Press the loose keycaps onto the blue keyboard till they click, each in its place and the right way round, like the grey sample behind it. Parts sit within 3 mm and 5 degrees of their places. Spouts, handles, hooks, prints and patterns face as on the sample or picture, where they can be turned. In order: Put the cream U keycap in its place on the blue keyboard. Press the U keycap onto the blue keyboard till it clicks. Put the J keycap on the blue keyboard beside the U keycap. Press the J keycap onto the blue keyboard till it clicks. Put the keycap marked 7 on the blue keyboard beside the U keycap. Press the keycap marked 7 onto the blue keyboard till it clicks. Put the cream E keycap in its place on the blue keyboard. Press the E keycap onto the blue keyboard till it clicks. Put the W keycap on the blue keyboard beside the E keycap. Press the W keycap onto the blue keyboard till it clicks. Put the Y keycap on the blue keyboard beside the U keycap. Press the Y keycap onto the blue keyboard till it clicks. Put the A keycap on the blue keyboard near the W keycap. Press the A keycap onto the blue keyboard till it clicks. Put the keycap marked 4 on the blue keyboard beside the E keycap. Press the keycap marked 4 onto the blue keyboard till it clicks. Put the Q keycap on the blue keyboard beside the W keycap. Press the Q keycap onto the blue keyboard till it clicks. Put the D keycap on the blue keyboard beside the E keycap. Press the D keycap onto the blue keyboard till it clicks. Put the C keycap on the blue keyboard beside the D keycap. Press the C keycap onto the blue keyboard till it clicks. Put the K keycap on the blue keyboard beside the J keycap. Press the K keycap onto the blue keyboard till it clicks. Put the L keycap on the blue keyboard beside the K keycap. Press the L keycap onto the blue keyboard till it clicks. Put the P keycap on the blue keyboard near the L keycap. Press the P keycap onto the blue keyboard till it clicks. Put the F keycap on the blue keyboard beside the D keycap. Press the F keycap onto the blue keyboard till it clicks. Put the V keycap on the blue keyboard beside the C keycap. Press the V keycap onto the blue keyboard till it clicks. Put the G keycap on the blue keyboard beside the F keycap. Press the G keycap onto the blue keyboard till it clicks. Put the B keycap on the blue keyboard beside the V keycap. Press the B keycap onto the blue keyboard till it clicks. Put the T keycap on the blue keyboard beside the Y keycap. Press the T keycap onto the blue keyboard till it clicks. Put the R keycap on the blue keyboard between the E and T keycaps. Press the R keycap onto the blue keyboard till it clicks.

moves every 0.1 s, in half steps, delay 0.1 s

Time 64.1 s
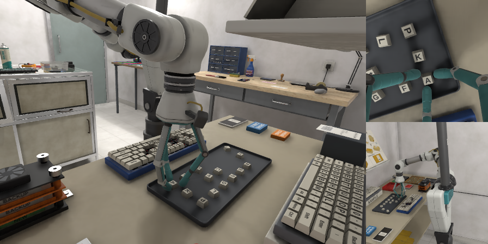C519 R500570352500600500400500502020t500484700i514508700m486508699e423471390

Rt500505500i496497500m504498500
Rt500505500i495498500m504497500
Rt500502499i498499499m502499499
hold
R500496503
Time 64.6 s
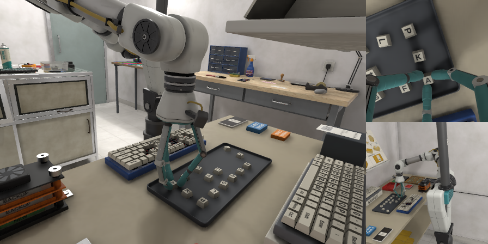C519 R500570352500600500400500502016t500486699i513507700m488508699e423471390

R500490503
R500480506t500501500
R500464506
R501452513
R503446524e488494505
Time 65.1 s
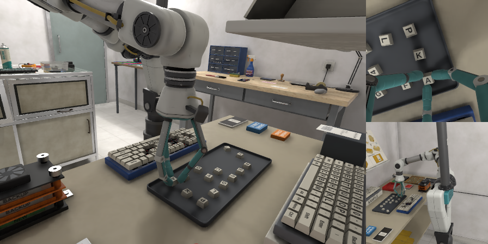C519 R500565353500600500400500502016t500486700i513507699m488508699e422469391

R503452545500498500500
R506464570
R508476592500496500500
R510488612
R512494624501496501500m501499500
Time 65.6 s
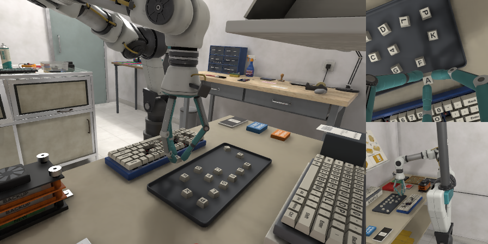C519 R502558367500600500400500500016t500486700i513507699m488508699e418467393

R512498629
R512498632500496500500e497496503
R513500634501496499500
R512502629
R510506621503496500500
